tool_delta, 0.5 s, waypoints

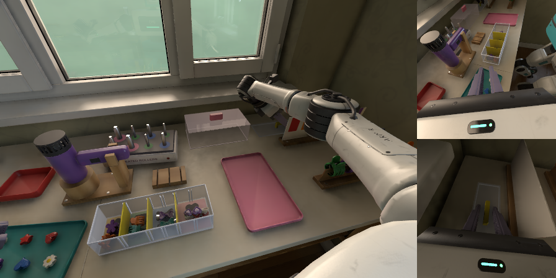R 323 415 639, 72 67 17, 23 0 -97, 36. L -352 307 130, 60 65 47, 62 0 -79, 16. Base. Head -30 38. Camera 442, 0 62 78, 100 0 0

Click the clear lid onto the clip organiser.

R501500501500500500464 L500500500500500500500 B500500500
